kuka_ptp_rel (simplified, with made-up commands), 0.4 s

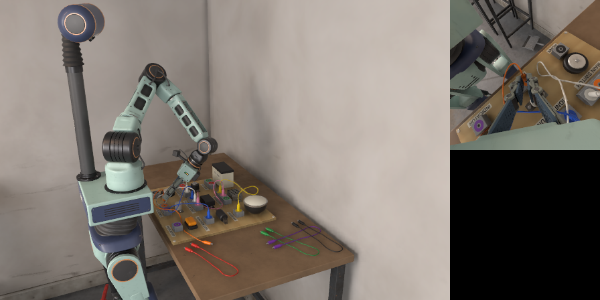R joints -57 56 -54 132 -116 -78 -20, 222 142 86, -54 31 -78, 51 86 0, 10. Torso joints 450. Base. Camera -218 -1410 873, 39 85 -35, 91 -42 -1

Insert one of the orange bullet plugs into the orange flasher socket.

PTP_REL {A1 0.94, A2 1.33, A3 1.42, A4 -0.38, A5 1.23, A6 0.70, A7 -0.84}
GRIP(0.0)
